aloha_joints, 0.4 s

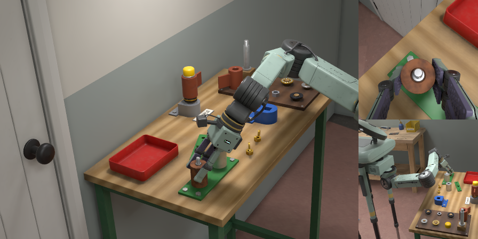R joints 14 104 -75 120 -101 78 62, 580 408 55, 38 44 -81, 75 -66 0, 43. Torso joints 554. Base. Camera -223 1352 867, 59 -65 -47, -76 -64 -7
[0.239, 1.814, -1.311, 2.090, -1.770, 1.355, 1.081, 0.36, 0.554, 0.000, 0.000, 0.000]

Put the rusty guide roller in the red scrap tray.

[0.238, 1.831, -1.283, 2.075, -1.740, 1.369, 1.068, 0.27, 0.554, 0.000, 0.000, 0.000]
